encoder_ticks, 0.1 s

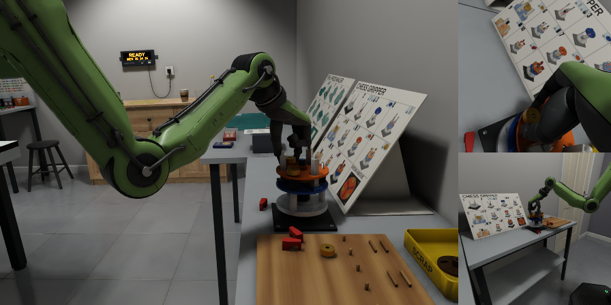R joints 20 3 103 -86 2, 573 -183 133, -1 -4 -100, 100 -4 0, 15, tips 17 27 124, 15 68 126, 7 45 75, -10 40 67. Torso joints 765. Base. Camera 53 -676 352, 56 78 -27, 80 -59 -5
2278,2084,3217,1067,2065,15,17,27,124,15,68,126,7,45,75,-10,40,67,765,0,0,2048

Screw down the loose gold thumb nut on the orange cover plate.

2278,2085,3217,1066,2066,13,3,29,124,26,65,126,7,45,75,-10,40,67,765,0,0,2048
